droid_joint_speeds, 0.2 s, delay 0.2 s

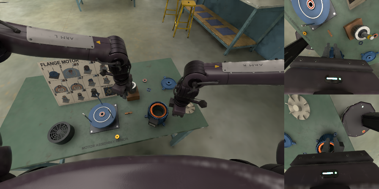R joints 101 48 -118 121 -69 -3 87, 382 -185 929, 0 0 -100, -96 27 0, 12. L joints 111 20 -120 100 -65 15 53, 469 76 980, 0 0 -100, 90 -43 0, 12. Torso joints 781. Base. Camera 128 -4 1481, 57 -2 -82, -3 -100 0

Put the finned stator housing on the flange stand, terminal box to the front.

[-0.04, -0.09, -0.06, -0.12, 0.12, -0.02, 0.08, 0.89, -0.26, -0.63, 0.01, -0.55, 0.05, 0.00, 0.07, 0.89, -0.013, 0.000, 0.000, 0.00]
